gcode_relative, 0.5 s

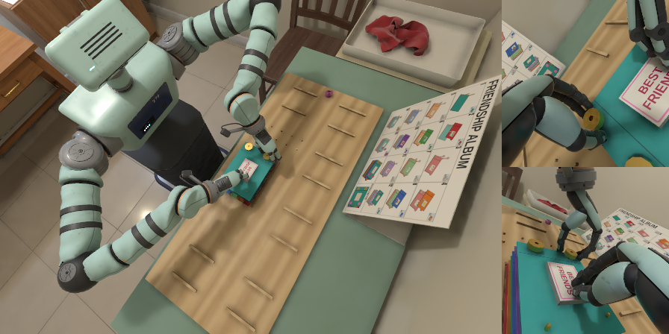R 511 -24 866, 0 48 -88, 62 69 38, 0, tips 12 35 104, 19 42 105, 3 41 104. L 546 79 859, -1 0 -100, -98 20 1, 32, tips 13 -17 104, 18 -62 106, 3 -61 105. Base. Camera 739 -164 1551, -29 24 -93, 84 53 -13

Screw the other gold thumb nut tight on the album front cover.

T1 G91 G1 X0.0 Y-0.8 Z-0.1
T2 G91 G1 X-0.6 Y-0.8 Z0.1 A0.0 B-0.4 C32.4 S18.7
T2 M100 (thumb) -0.4 -4.6 0.1
T2 M100 (index) -0.3 4.7 0.2
T2 M100 (middle) -0.5 8.5 0.1
